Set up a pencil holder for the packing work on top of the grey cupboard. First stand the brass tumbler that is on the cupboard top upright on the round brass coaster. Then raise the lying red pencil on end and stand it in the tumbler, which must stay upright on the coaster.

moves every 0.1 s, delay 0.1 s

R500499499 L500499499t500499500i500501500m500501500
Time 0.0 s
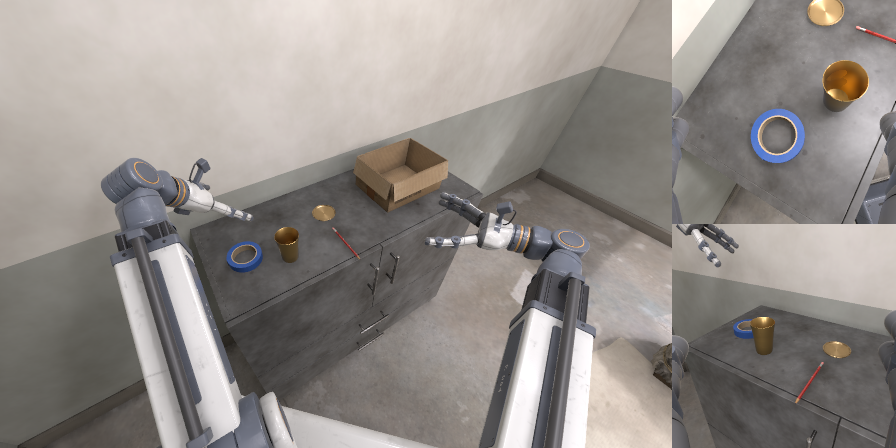C544 R561614374410508544544495590126t500425646i512574647m488574647e601610326 L430615389525573564585515449126t500575645i512426647m488426647e426581330

L503506500501503499500t500491500i500509500m500509500
L507517501502507497500t500488500i500512500m500512500
L512529503503511494500t500489500i500511500m500511500
L515538504503514492500t500492500i500510500m500510500
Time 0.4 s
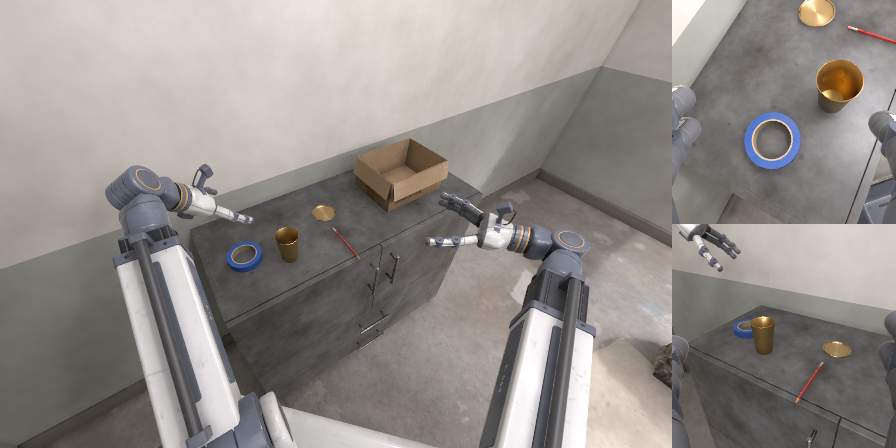C544 R561614374410508544543495590126t500425646i512574647m488574647e601610326 L433622390534570563581513442109t500564646i512437647m488437647e424587331

L517543504503517492500t500493500i500504500m500504500
L517543505503517491500i500504500m500504500
L518542506502517491500t500502500i500503500m500503500
L518542506501517491500t500492502i500512501m500512501
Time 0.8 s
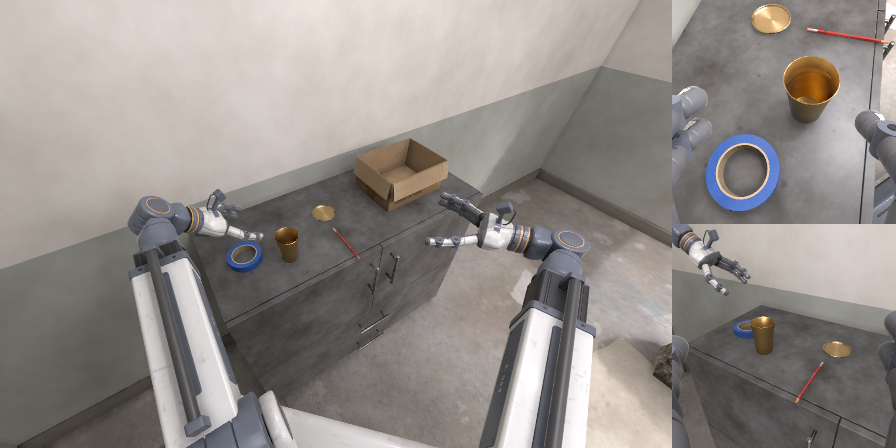C544 R561614374410508544543495590126t500425646i512574647m488574647e601610326 L441640392556562555566506425098t500558646i512443647m488443647e419605337

L516536506500515492500t500500499i500501500m500501500
L513528505499512493500t500489500i500508500m500508500
L508517503499508496500t500502498i500495499m500495499
hold
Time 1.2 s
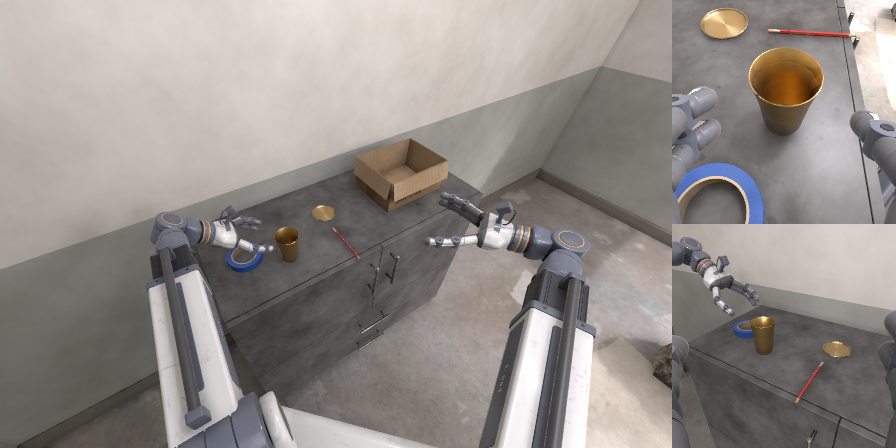C544 R561614374410508544543495590126t500425646i512574647m488574647e601610326 L447652394571556543552500414085t500552646i512450647m488450647e416617346

Lt500505499
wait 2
L500499499
hold
L500498498
hold
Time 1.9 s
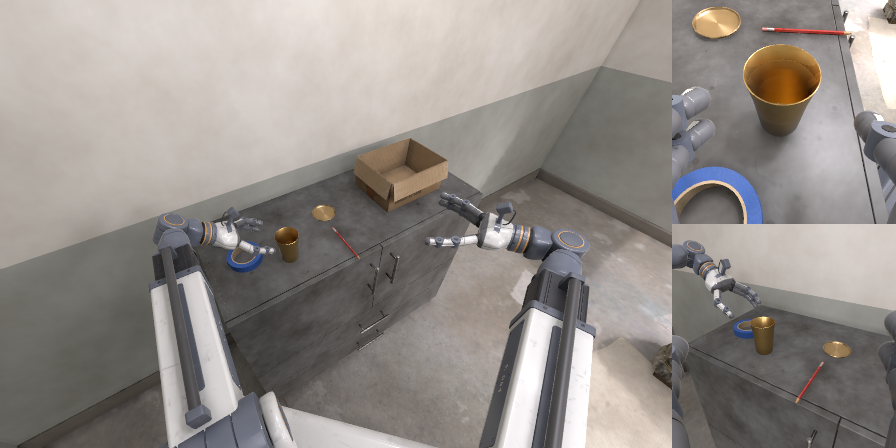C544 R561614374410508544543495590126t500425646i512574647m488574647e601610326 L447653394571556542551500414095t500557645i512444646m488444646e416617346

L500498499
hold
hold
L505508503t500492500i500505500m500505500
L510518506
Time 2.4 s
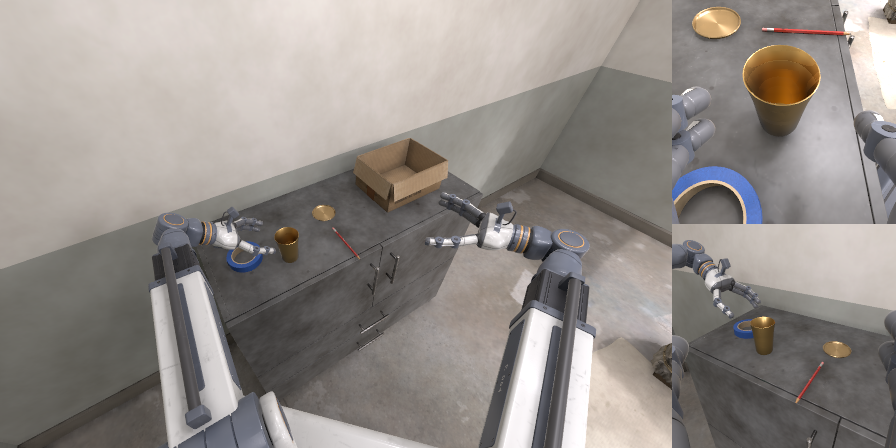C544 R561614374410508544543495590126t500425646i512574647m488574647e601610326 L448654395571556542551500414093t500555645i512445646m488445646e416618347

L515525510i500505500m500505500
L518526512t500499500i500505500m500505500
L520523512i500504500m500504500
L521519511t500500501
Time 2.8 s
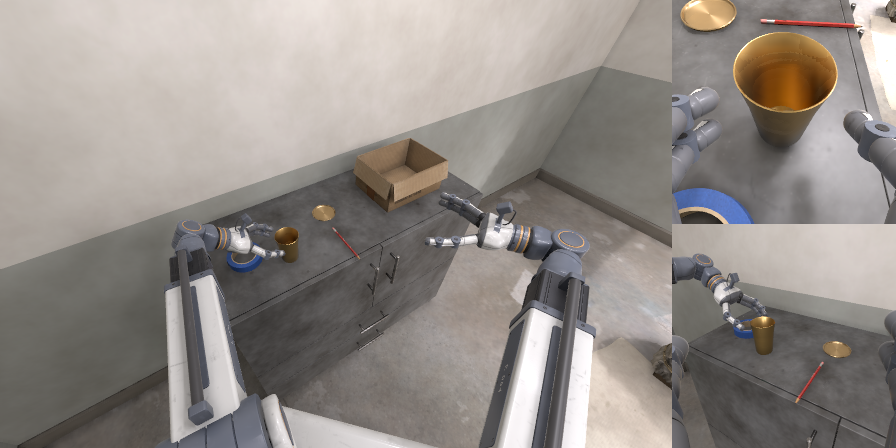C544 R561614374410508544543495590126t500425646i512574647m488574647e601610326 L455664400571556542551500414082t500550645i512451646m488451646e422627351

L517513509t500501500i500502500m500502500
L513509507t500494500i500506500m500506500
L507504504t500499500i500502500m500502500
Lt500499500i500499500m500499500
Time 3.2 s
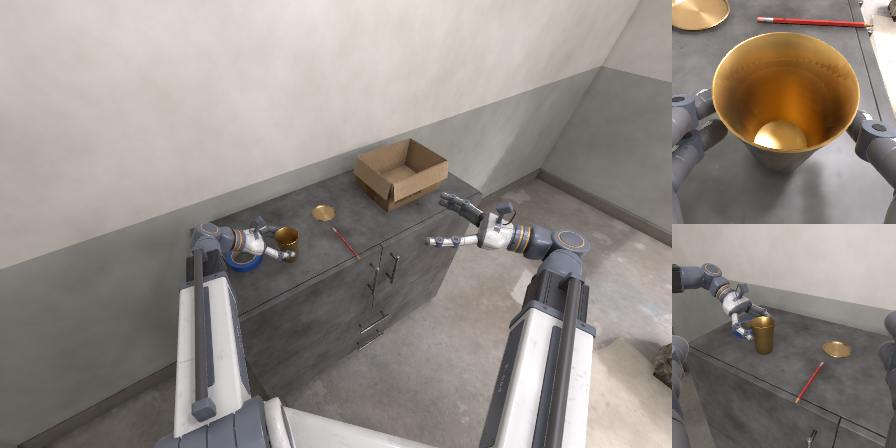C544 R561614374410508544543495590126t500425646i512574647m488574647e601610326 L460669403571556542551500414075t500547646i512455646m488455646e426630354

hold
Li500498500m500498500
Lt500497500i500505500m500505500
Lt500495500
Li500505500m500505500
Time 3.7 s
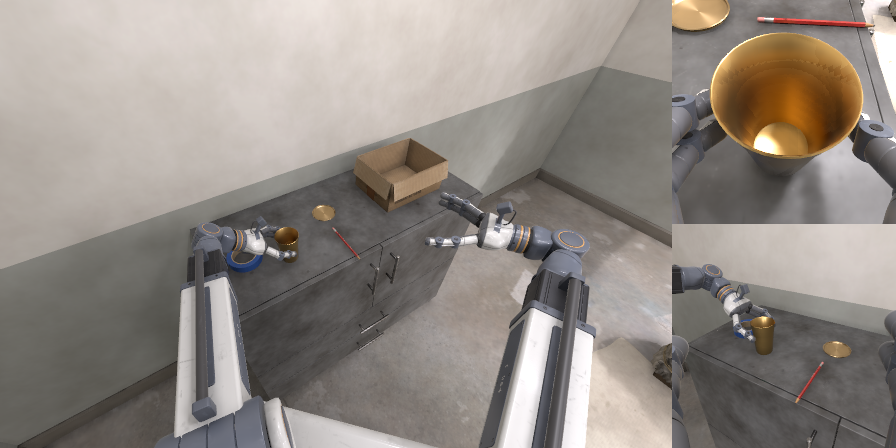C544 R561614374410508544543495590126t500425646i512574647m488574647e601610326 L460669403571556542551500414073t500546646i512456646m488456646e426630354

Lt500497500i500505500m500505500
Lt500496500i500505500m500505500
Lt500496500i500505500m500505500
Lt500495500i500499500m500505500
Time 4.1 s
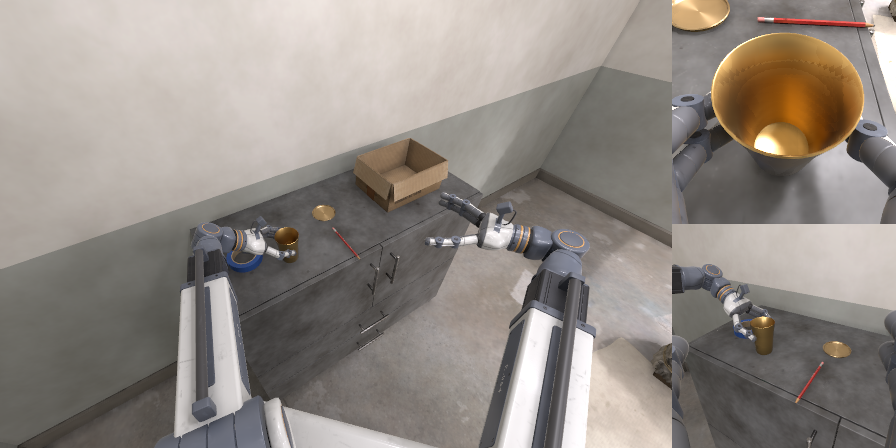C544 R561614374410508544543495590126t500425646i512574647m488574647e601610326 L460669403571556542551500414064t500542646i512460647m488462646e426630354

Lt500501500i500499500m500505500
Lt500498500i500502500m500502500
Lt500492499i500507499m500505499
Lt500486498i500511499m500508499
Lt500485498i500511499m500510499
L500497499t500485498i500511499m500511499
L500489499i500511499
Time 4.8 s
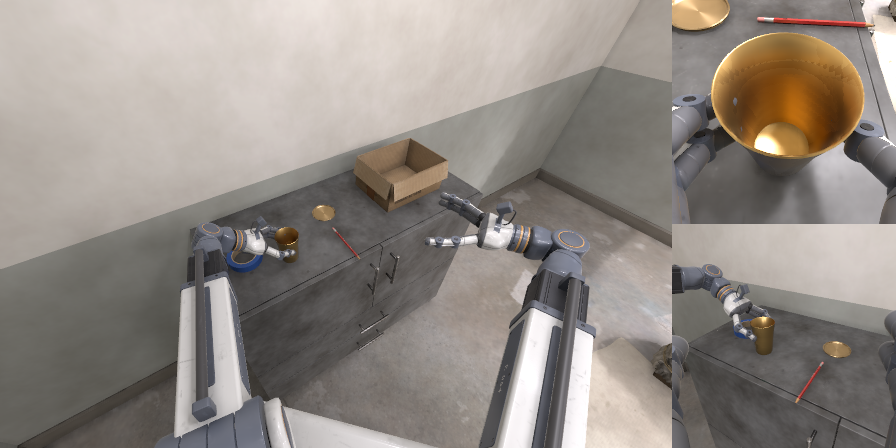C544 R561614374410508544543495590126t500425646i512574647m488574647e601610326 L460669403571556542551500414061t500541645i512461646m488463646e426630354

L501480501
L506473510500498500500
L511470521500495500500
L517476533501493500500
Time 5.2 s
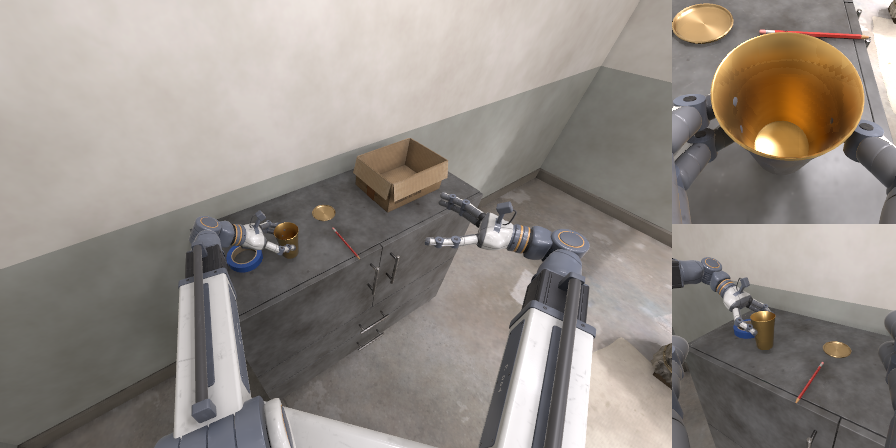C544 R561614374410508544543495590126t500425646i512574647m488574647e601610326 L462661406570557544553500415061t500541645i512461646m488464647e429623356

L521486541501491500500
L523493545500491499500
L524496545500491499500
L524497545501491500500
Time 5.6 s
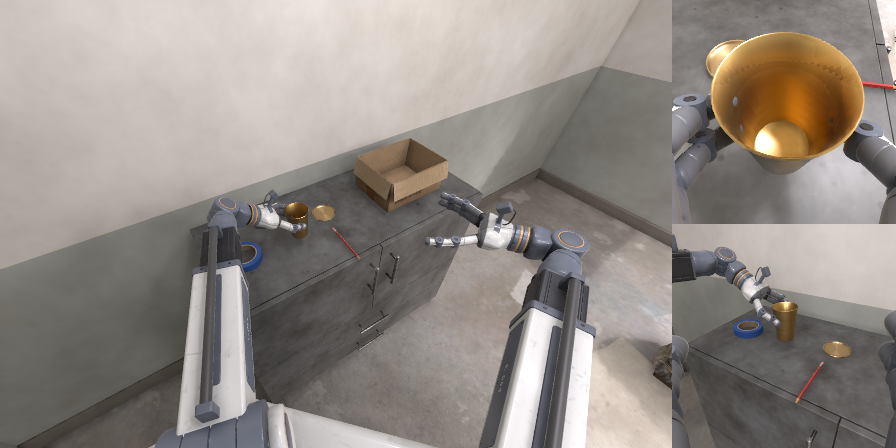C544 R561614374410508544543495590126t500425646i512574647m488574647e601610326 L470656423565557551563499422061t500541645i512461646m488464647e438620369

L524498545501490500500
L523498546501490500500
L523500545501491500500
L521505542501491500500
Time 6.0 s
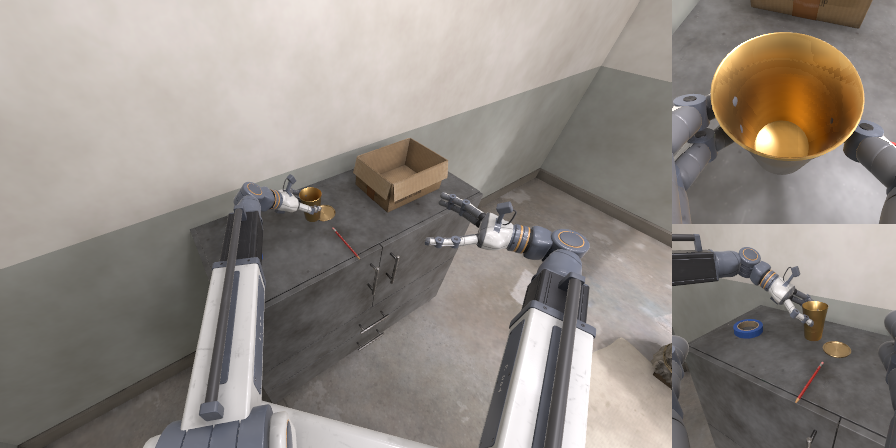C544 R561614374410508544544495590126t500425646i512574647m488574647e601610326 L479656440558556558571500430061t500541645i512461646m488464647e446620379

L519511537500491500500
L512515523500493500500
L505517509500495500500
L500511500
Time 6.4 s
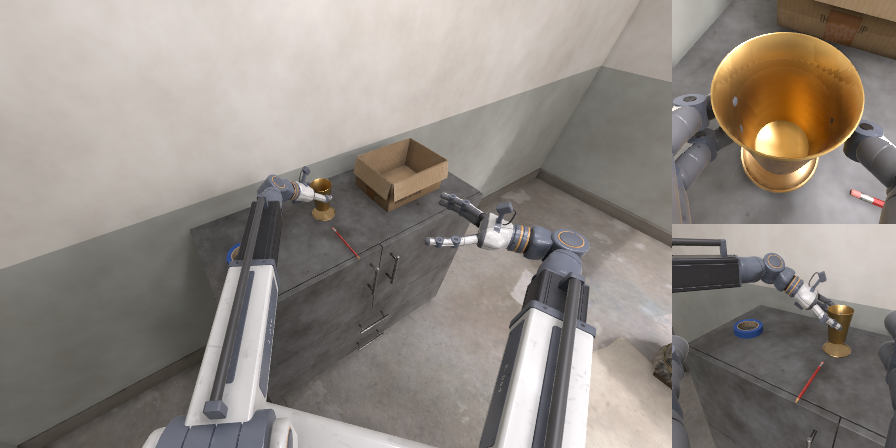C544 R561614374410508544543495590126t500425646i512574647m488574647e601610326 L487661456551557565579500439061t500541645i512461646m488464647e456625391

L500503499
hold
hold
L500506499
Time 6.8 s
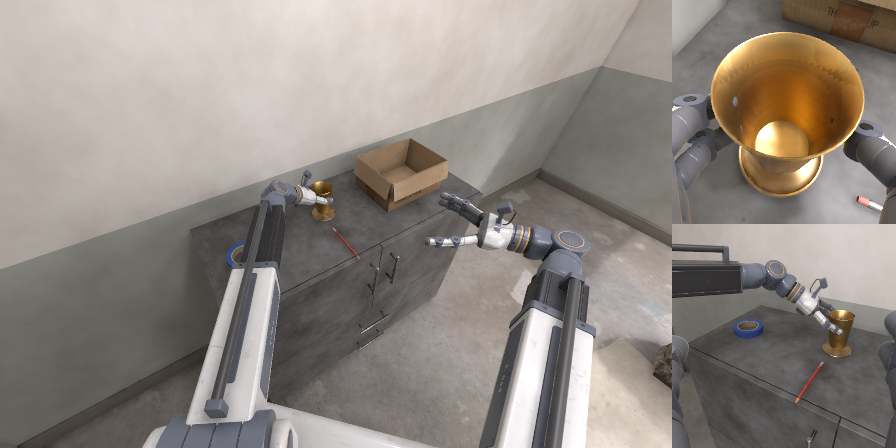C544 R561614374410508544543495590126t500425646i512574647m488574647e601610326 L487663456550556566580500440061t500541645i512461646m488464647e457626390

L500513499
L500513499
L500508499
L500503499
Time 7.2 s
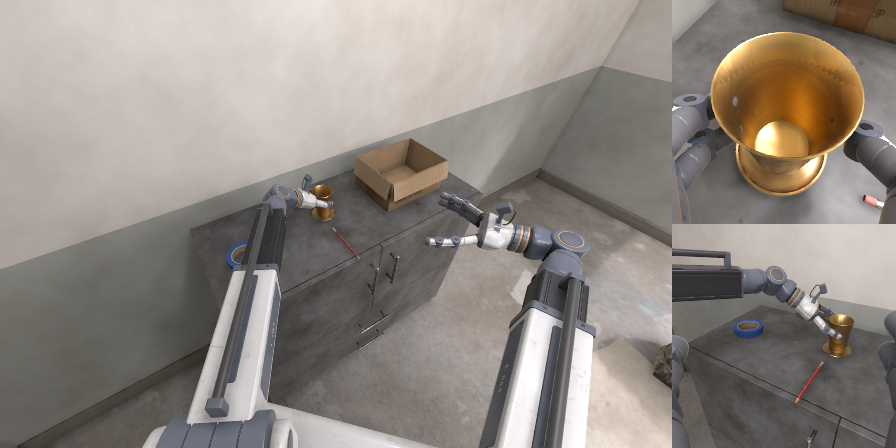C544 R561614374410508544543495590126t500425646i512574647m488574647e601610326 L487667456550556566580500440061t500541645i512461646m488464647e457630390

hold
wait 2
Lt500493501i500505501m500504501
Lt500508504i500495502m500493502
Lt500525503i500476503m500475503
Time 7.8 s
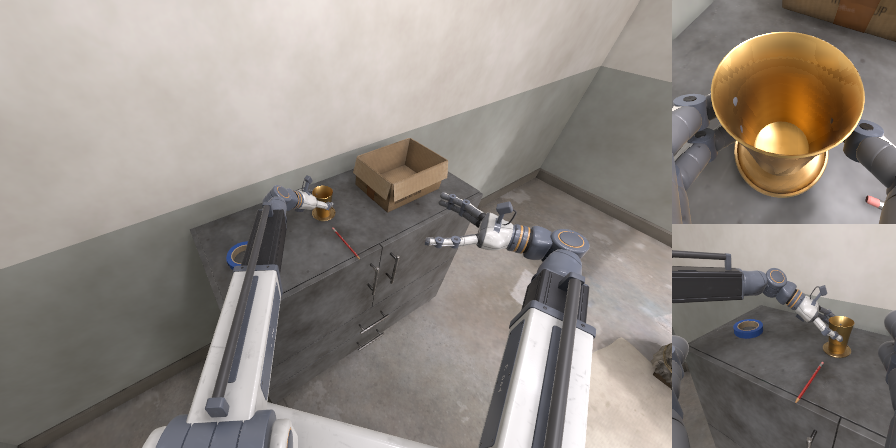C544 R561614374410508544543495590126t500425646i512574647m488574647e601610326 L487668456550556566580500440062t500541646i512461647m488463647e457631391

Lt500531499i500471500m500469500
hold
L500499499t500512497i500486497m500485497
Lt500505499i500491498m500491498
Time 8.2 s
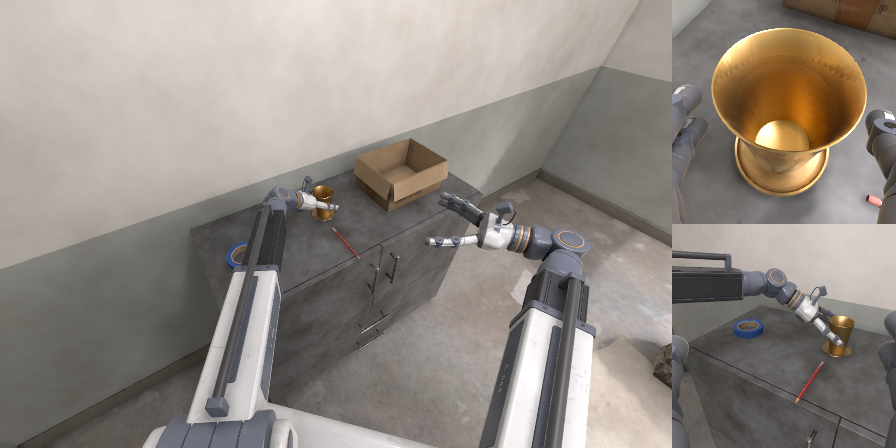C544 R561614374410508544543495590126t500425646i512574647m488574647e601610326 L487669456550556566580500440117t500569647i512435649m488435649e457631391

Lt500503499
Lt500503499m500497499
L499497497t500497500i500504500m500503500
L493492490t500488500i500512500m500511500
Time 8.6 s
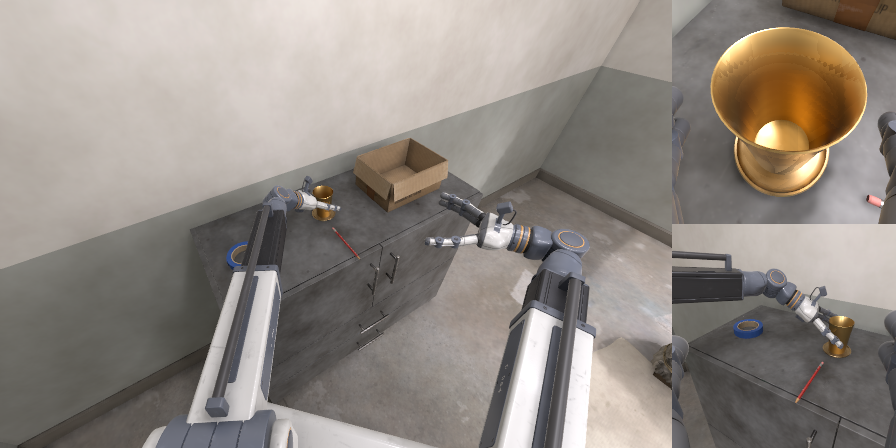C544 R561614374410508544543495590126t500425646i512574647m488574647e601610326 L487669456550556566580500440126t500575646i512426647m488427647e457631390

L488487481499499500500m500511500
L488484474490495496500t500490499i500510499m500510499
L494484472479490492500t500493499i500511499m500510499
L504487473472486491500t500494500i500511500m500511500
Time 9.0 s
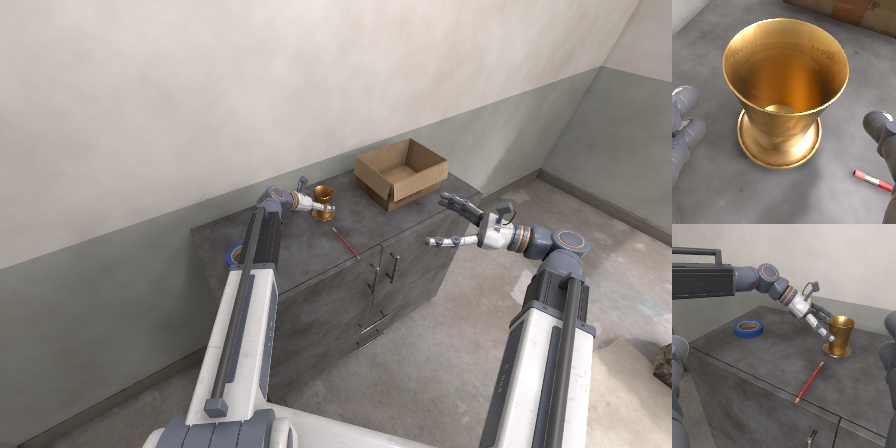C544 R561614374410508544543495590126t500425646i512574647m488574647e601610326 L484665449549559564581495442107t500562646i512439647m488439647e455626385

L513491476469483492500t500495500i500512500m500512500
L520495479468481494500t500494500i500513497m500512498
L524498482469479496500t500493499i500512493m500512494
L527500483470476498500t500492499i500513487m500513488
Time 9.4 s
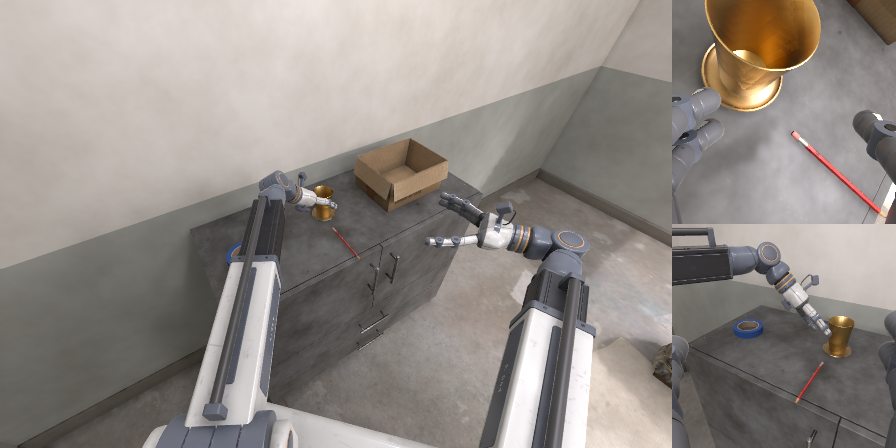C544 R561614374410508544543495590126t500425646i512574647m488574647e601610326 L489662438543579544590464476082t500554646i512456645m488455646e464613387

L527503484472474500500t500491499i500512487m500513486
L526507485474473503500t500491496i500511491m500511490
L523513487476473505500t500490492i500511496m500510495
L515517492479474507500t500490488i500510498m500509498
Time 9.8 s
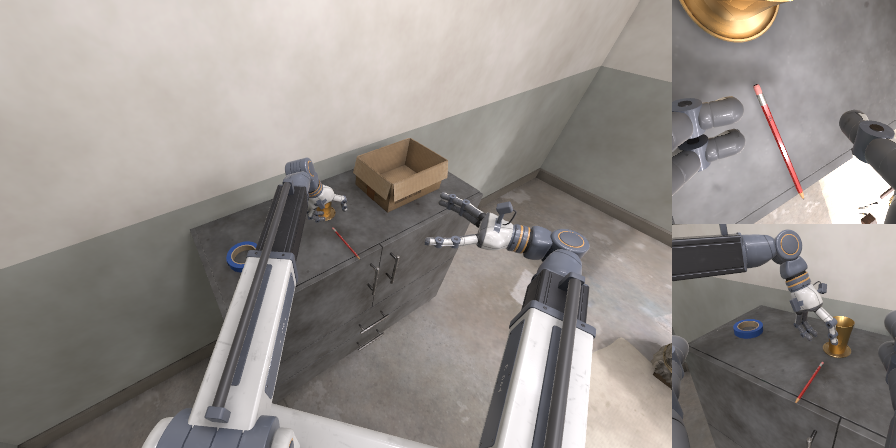C544 R561614374410508544543495590126t500425646i512574647m488574647e601610326 L499665431529593524590465525055t500543643i512471631m488470632e480609393

L507519496484478507500t500488488i500506499m500506499
L502512498491486504500t500491492i500505500m500505500
L500504499t500493496m500504500
Lt500494499i500503500
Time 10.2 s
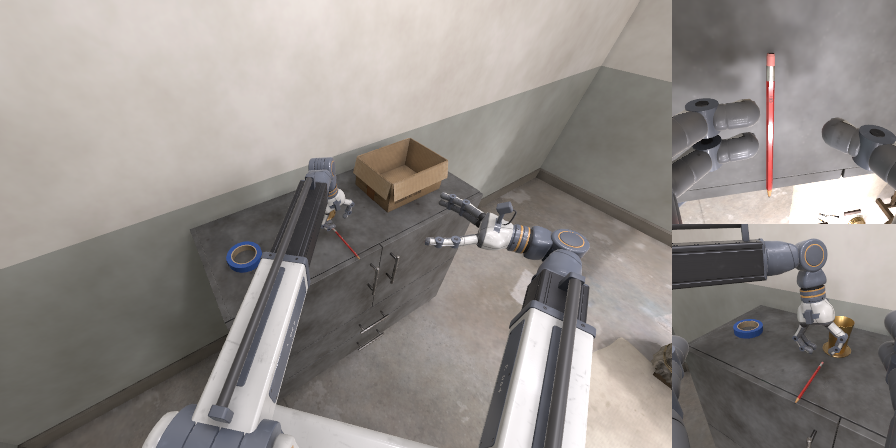C544 R561614374410508544543495590126t500425646i512574647m488574647e601610326 L502672430518598512582479553034t500530630i512479630m488478631e486612398

Lt500495500
L500500499t500497500i500501500m500500499
L500507499t500497499i500501499m500501499
L500515499500501500500t500497500i500500501m500501500
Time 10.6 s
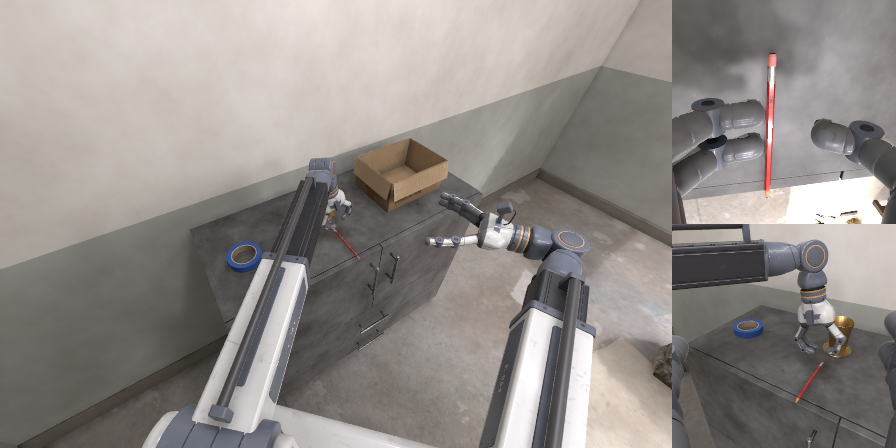C544 R561614374410508544543495590126t500425646i512574647m488574647e601610326 L502672430518598512582479553027t500525629i512481630m488480630e486613398

L500523500t500498499i500502499m500501500
L500527499500501500500t500496499i500504499m500504500
L500524499t500499500i500501500m500500501
L500518499t500497500i500501500m500502500
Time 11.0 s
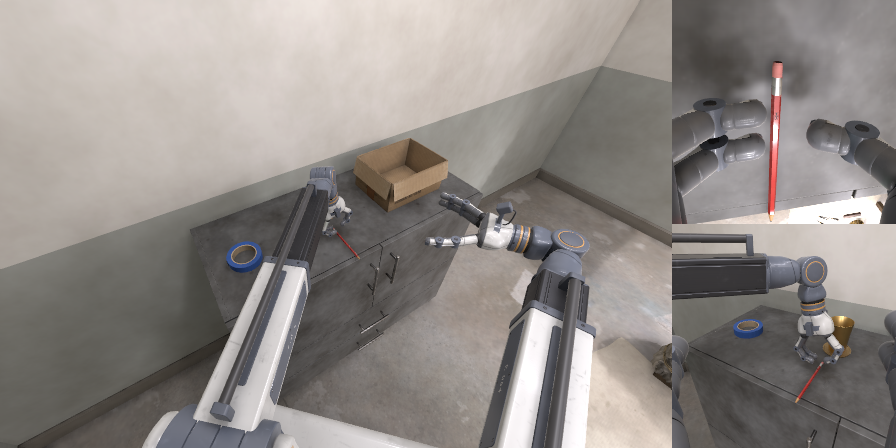C544 R561614374410508544543495590126t500425646i512574647m488574647e601610326 L502681430518598511583479552023t500522629i512483630m488482630e486620398

L500512499t500499501i500497501m500498501
L500509499
Lm500498501
L500504499m500497502
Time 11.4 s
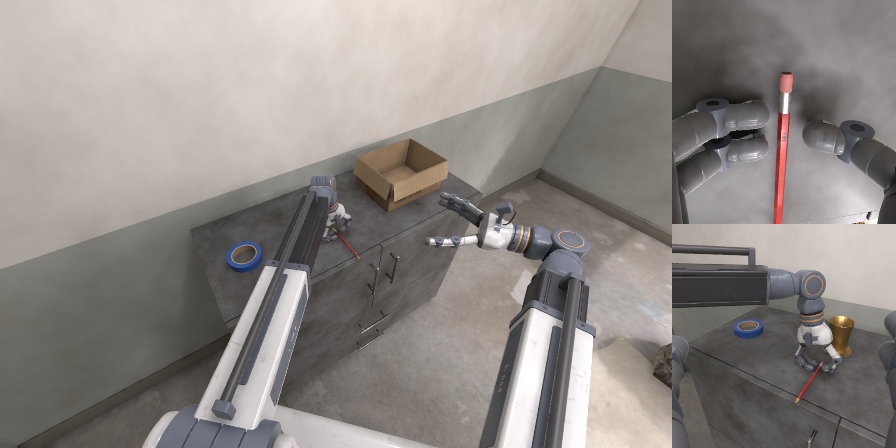C544 R561614374410508544543495590126t500425646i512574647m488574647e601610326 L502686430518598511583479552019t500520629i512484629m488483629e486625398

Li500496502
Lm500496502
Li500495503m500496503
L500502499m500495503
L500500499i500494503
Li500494503m500495503
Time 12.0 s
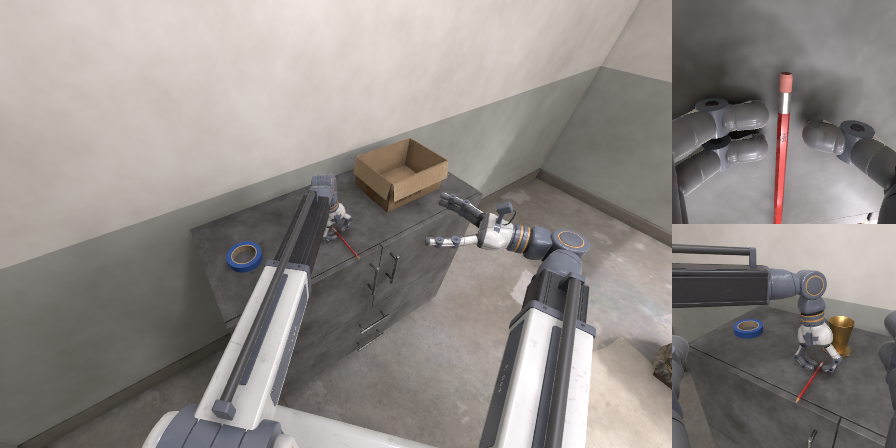C544 R561614374410507544543495590126t500425646i512574647m488574647e601610326 L502686430517598511583479552021t500520629i512482630m488482630e487625399

Li500494503m500495503
Lm500495503
Li500495503
Lt500495500i500501502m500501502
Li500504501m500504501
Lt500495500
Lt500497500i500505500m500505500
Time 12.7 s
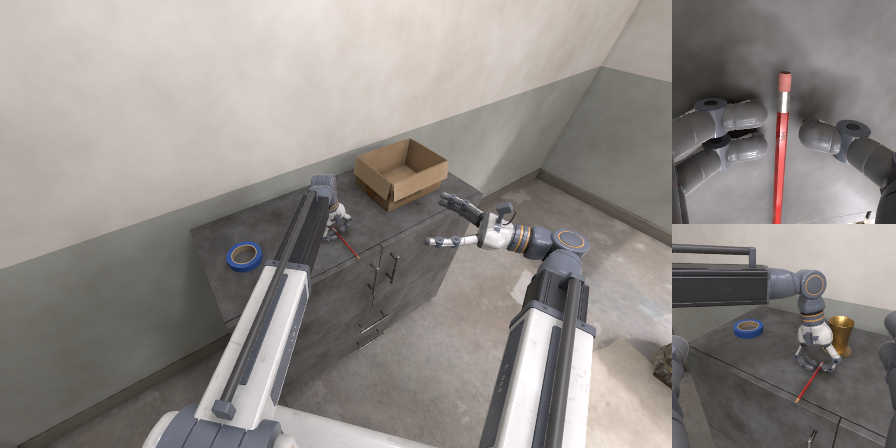C544 R561614374410507544543495590126t500425646i512574647m488574647e601610326 L502686430517598511583479552015t500516629i512484630m488484630e486625398

Lt500497500i500504500m500505500
Lt500497500i500504500
Lt500497500i500504501m500504501
Lt500496500i500504501m500504501
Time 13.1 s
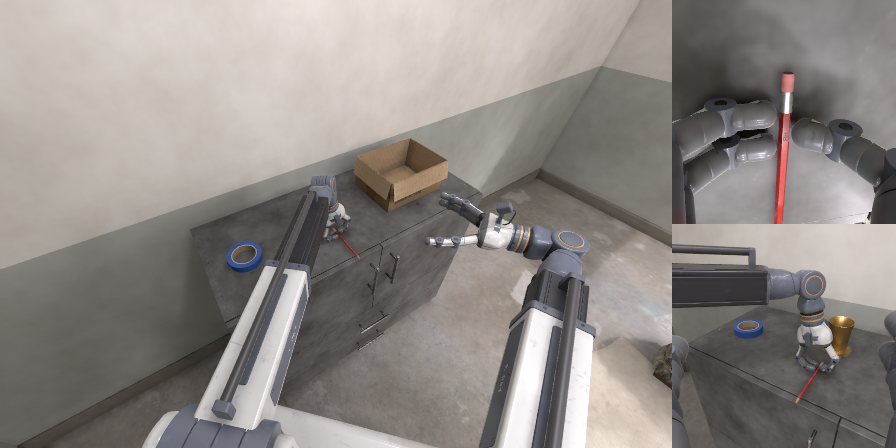C544 R561614374410508544543495590126t500425646i512574647m488574647e601610326 L502686430517598511583479552007t500512630i512488630m488489630e486625398

Lt500496500i500504500m500505500
Lt500496500i500505500m500505500
L500500500t500501500i500501500m500501500
L500496500t500499498i500501499m500502499
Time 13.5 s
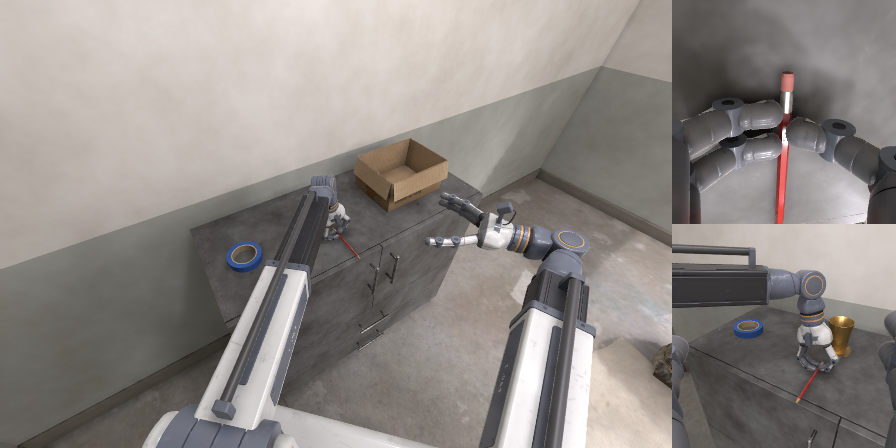C544 R561614374410508544543495590126t500425646i512574647m488574647e601610326 L502686430517598511583479552001t500510630i512492631m488492631e486625399

L500489500t500497497i500502498m500502498
L500475499502503498500
L499464498505507496500t500496498m500503498
L498457499510513493500
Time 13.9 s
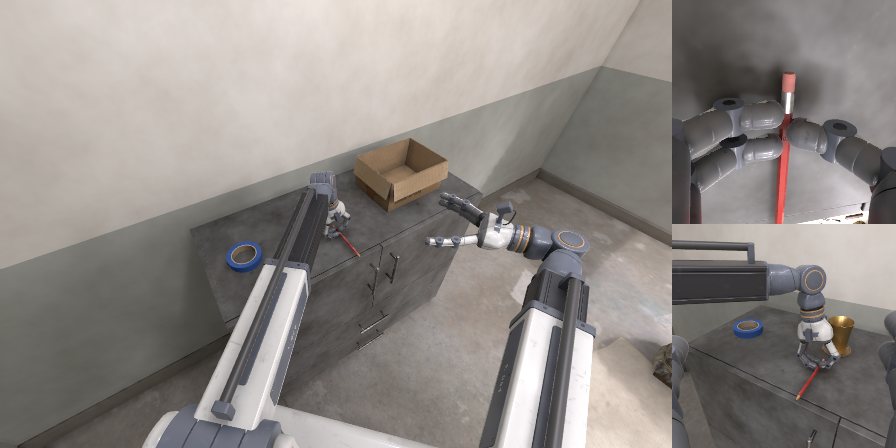C544 R561614374410508544543495590126t500425646i512574647m488574647e601610326 L502682430519598512583478551001t500510630i512492630m488492631e486621398

L497455501515519491500
L497455503519522490500
L497455506521522490500
L496457509523521491500
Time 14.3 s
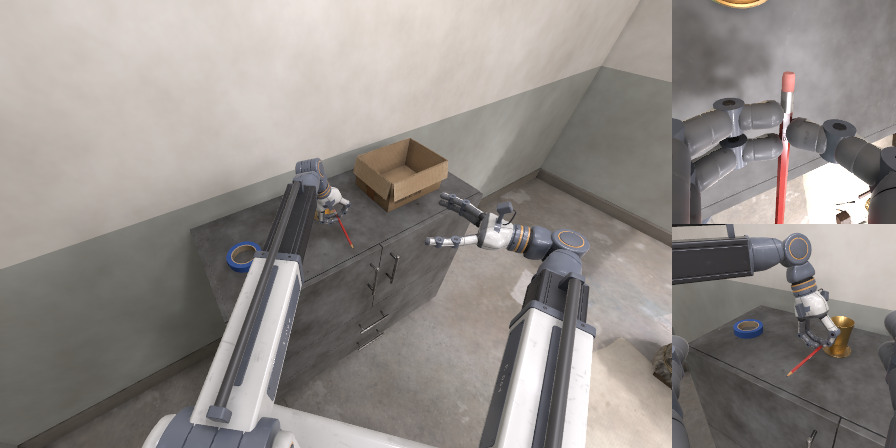C544 R561614374410507544543495590126t500425646i512574647m488574647e601610326 L502662431536590526589459519001t500510630i512492630m488492631e475607390

L495458512524520493500
L495459514526519494500
L495460517527518495500
L493462520528516496500
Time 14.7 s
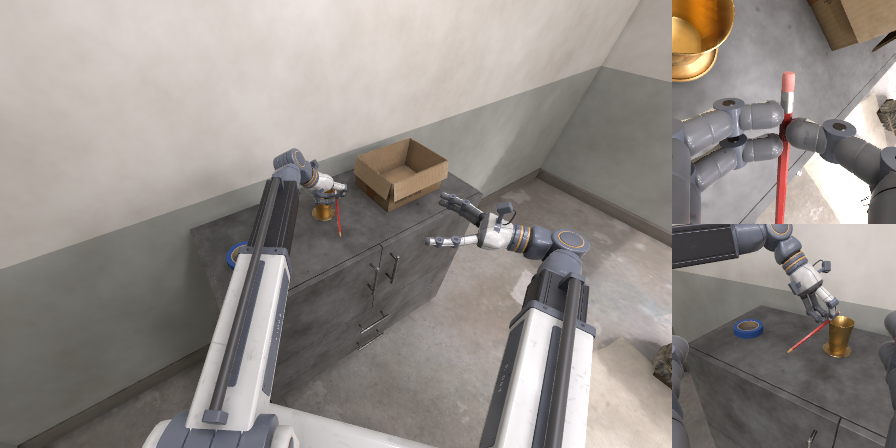C544 R561614374410507544543495590126t500425646i512574647m488574647e601610326 L500644437554573542584451477001t500510630i512492630m488492631e465602387

L493464522529515497500
L493466524530513499500
L493468527531512500500
L492472531532510501500
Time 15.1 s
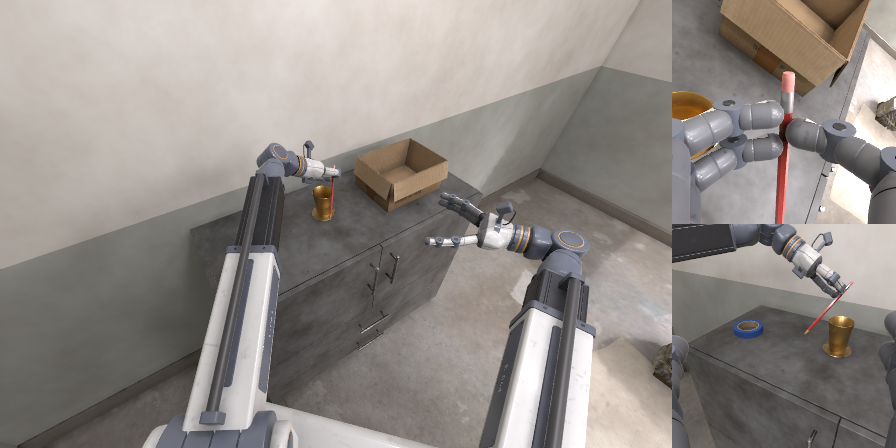C544 R561614374410508544543495590126t500425646i512574647m488574647e601610326 L498630447565552555575466443001t500510630i512492630m488492631e457601389

L492478533532508501500
L492488530527505501500
L494497524521503501500
L497500513513502501500
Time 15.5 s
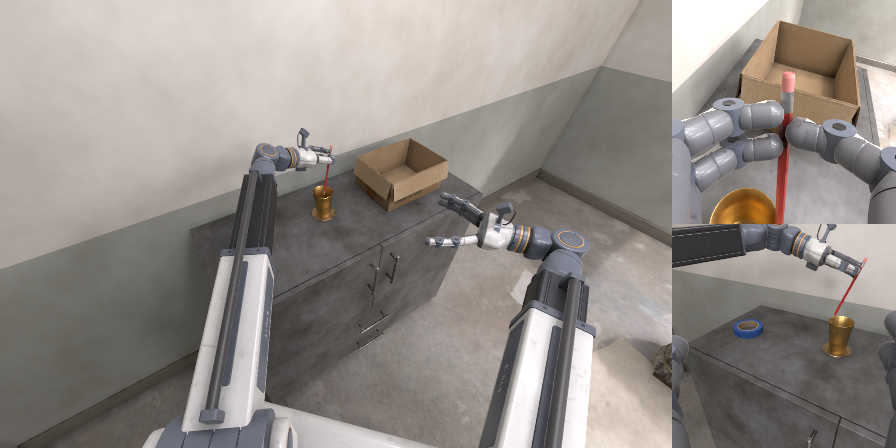C544 R561614374410508544543495590126t500425646i512574647m488574647e601610326 L495622461571528564568494427001t500510630i512492630m488492631e453607397

hold
L499498499
L500498498500499500500
hold
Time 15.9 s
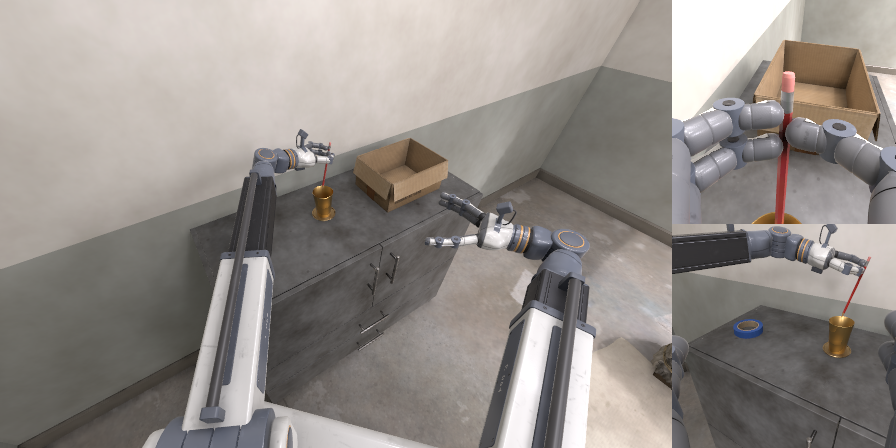C544 R561614374410508544543495590126t500425646i512574647m488574647e601610326 L495622463572524566568500426001t500510630i512492630m488492631e452609398

hold
hold
hold
L499509499501500499500
L498520499502500498500
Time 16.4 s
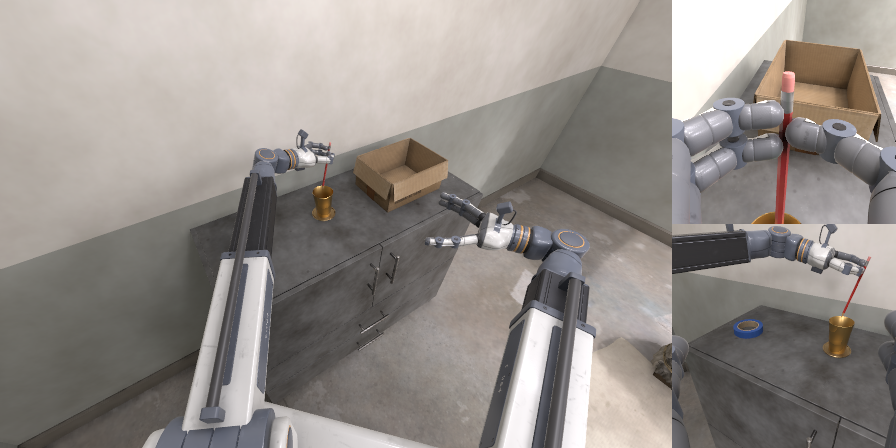C544 R561614374410508544543495590126t500425646i512574647m488574647e601610326 L495622463571524566568500427001t500510630i512492630m488492631e452610397

L497530499503500496500
L498535498504500496500
L499539498504500496500
L500538499504500496500
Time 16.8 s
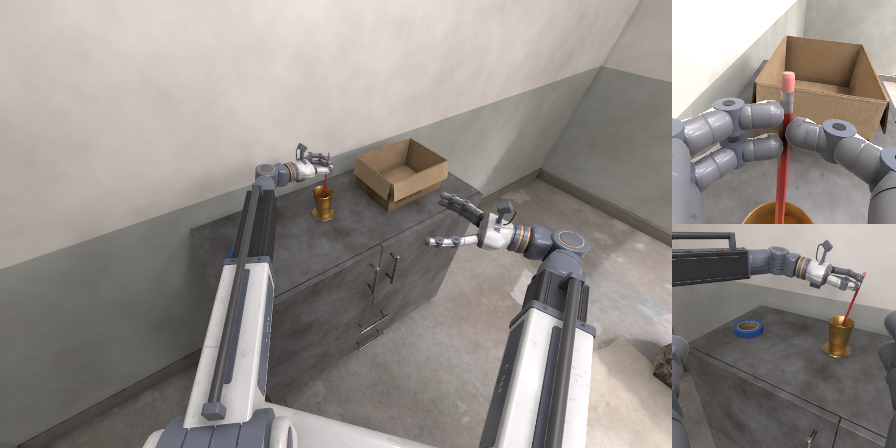C544 R561614374410508544543495590126t500425646i512574647m488574647e601610326 L494636463572517567568500427001t500510630i512492630m488492631e451626397

L500531499503500496500
L499524499502500498500
L499517499
L500512499
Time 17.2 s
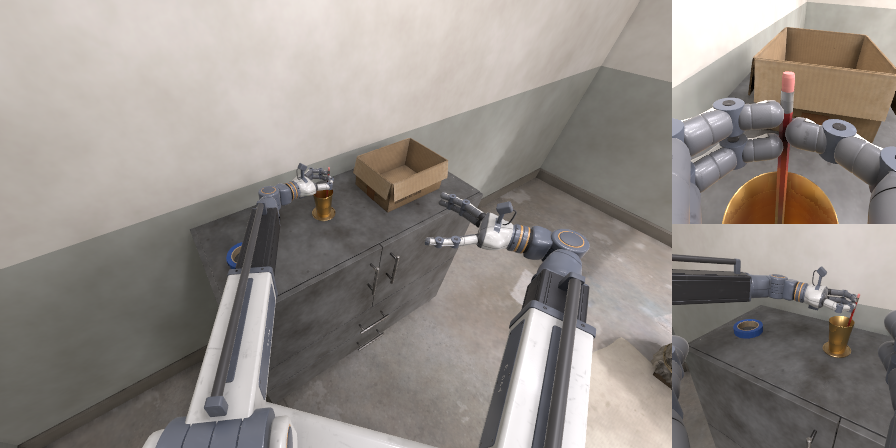C544 R561614374410508544543495590126t500425646i512574647m488574647e601610326 L494648463573512568568500427001t500510630i512492630m488492631e451638397

L500505499
hold
L500499499
hold
Lt500497498i500502500m500502499
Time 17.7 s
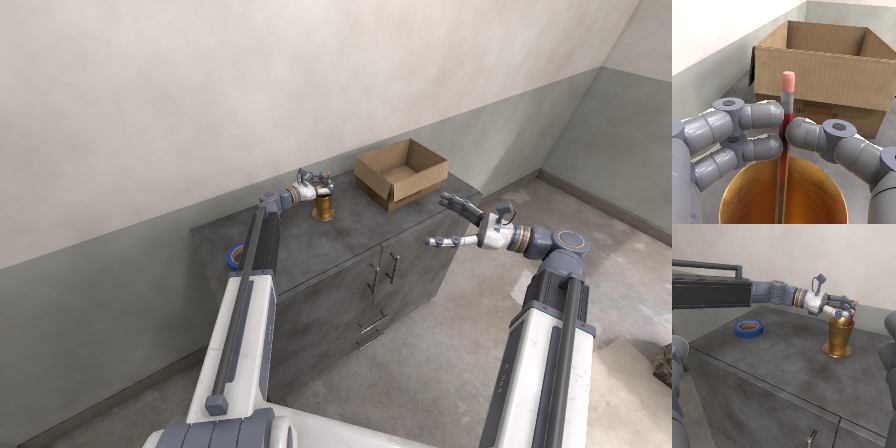C544 R561614374410508544543495590126t500425646i512574647m488574647e601610326 L494651463573512568568500427001t500510630i512492630m488492631e451639397

L501498500t500499500i500501500m500501500
L501497500t500501500i500499500m500499500
L501496500t500502500i500498500m500498500
Lt500504500i500496500m500496500
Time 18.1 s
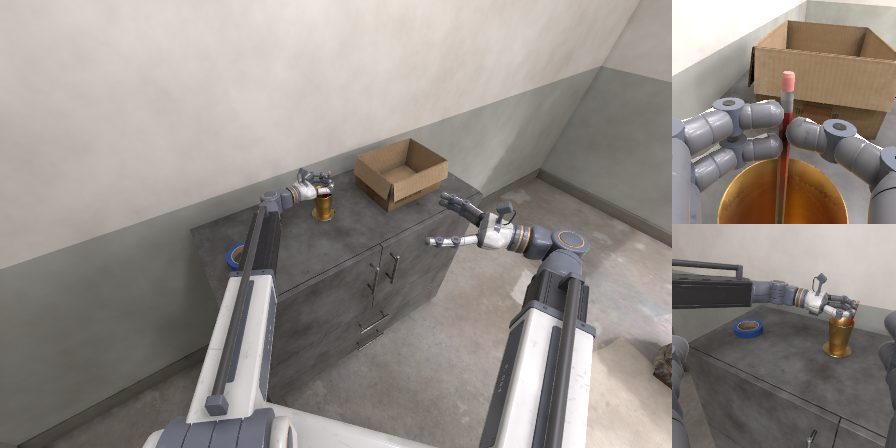C544 R561614374410508544543495590126t500425646i512574647m488574647e601610326 L494651463573512568568500427002t500511630i512491631m488491631e451639397

L499496498t500507500i500493500m500492500
L497495497t500514501i500485500m500485500
L492492492t500520501i500480502m500481501
L487489487499500502500t500520506i500479507m500478507
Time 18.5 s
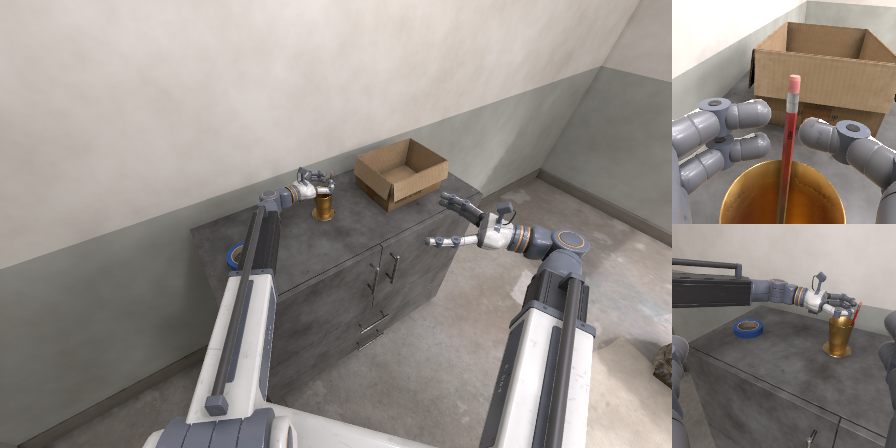C544 R561614374410508544543495590126t500425646i512574647m488574647e601610326 L493649462573512568568500427029t500524631i512478631m488478631e450637396

L481485481495500506500t500515507i500485507m500485507
L477481477491500509500t500508505i500491505m500490505
L474478475489500511500m500496502
L474477475489500512500
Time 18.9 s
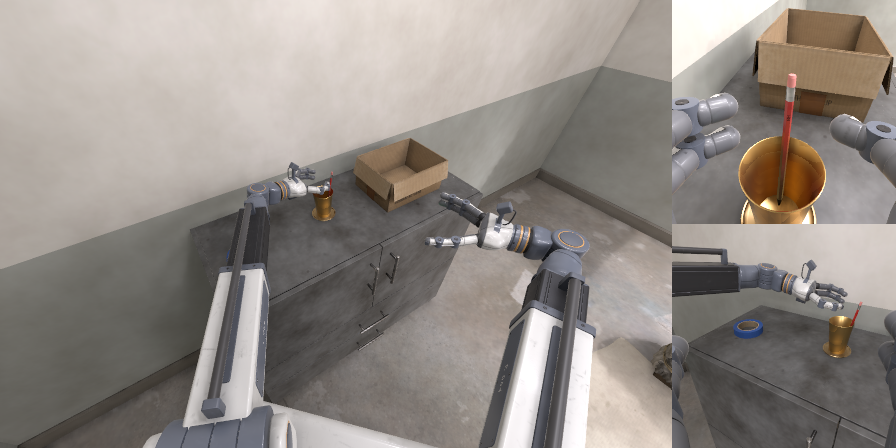C544 R561614374410507544543495590126t500425646i512574647m488574647e601610326 L484643454571527566568500427059t500539637i512463638m488463638e444624389

L475476477489500512500
L478477479490501511500
L482481483492501509500
L487486487494500506500
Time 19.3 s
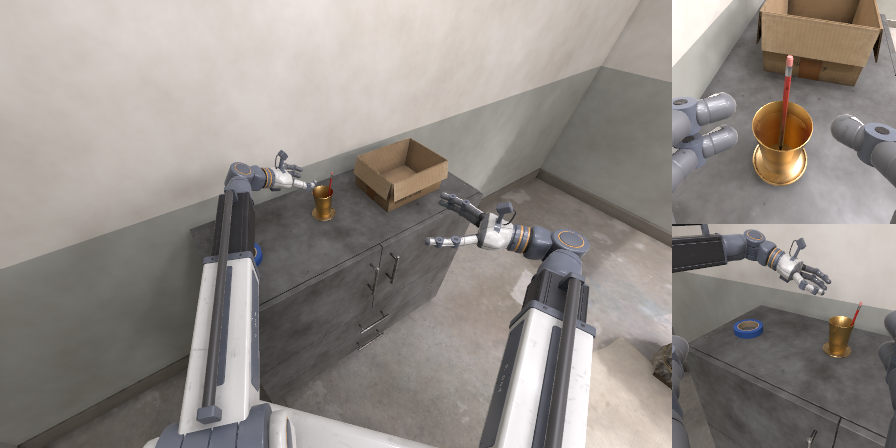C544 R561614374410507544543495590126t500425646i512574647m488574647e601610326 L475635445565546560568500427059t500539637i512462638m488462638e439608384

L493492493497500503500
L498496497
hold
L500498499500500500500
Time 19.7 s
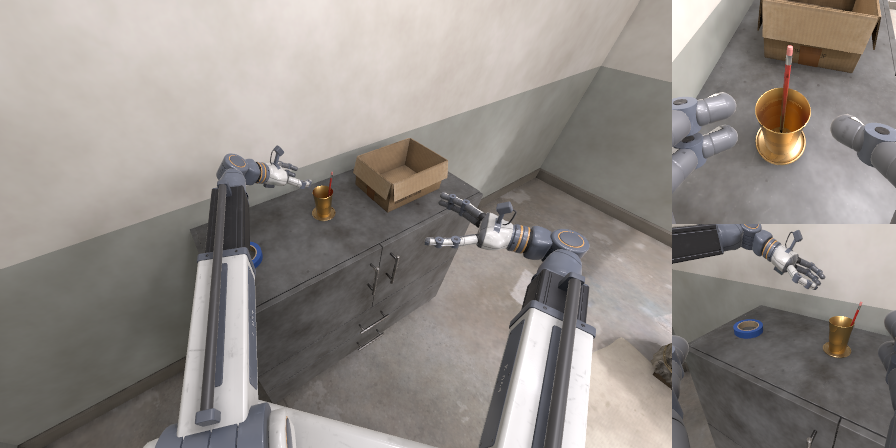C544 R561614374410508544543495590126t500425646i512574647m488574647e601610326 L473633444564550559568500427060t500539637i512462638m488462638e438605383

hold
hold
hold
hold
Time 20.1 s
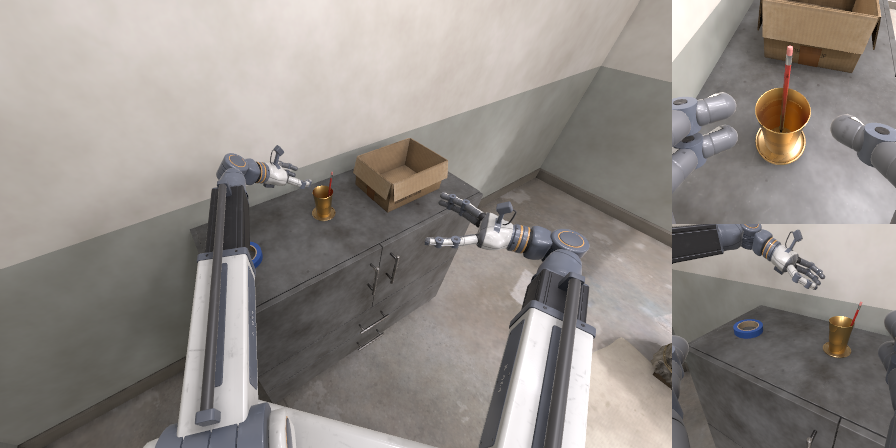C544 R561614374410508544543495590126t500425646i512574647m488574647e601610326 L473633444564550559568500427060t500539637i512462638m488462638e438605383

hold
hold
hold
hold
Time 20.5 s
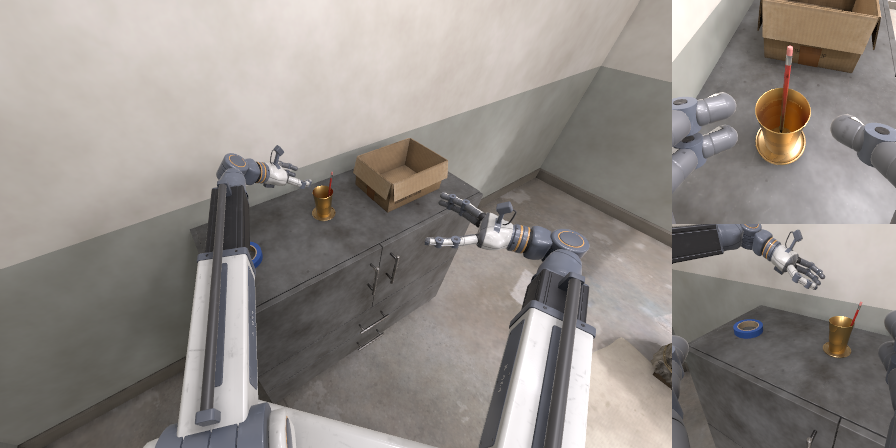C544 R561614374410508544543495590126t500425646i512574647m488574647e601610326 L473633444564550559568500427060t500539637i512462638m488462638e438605383

done
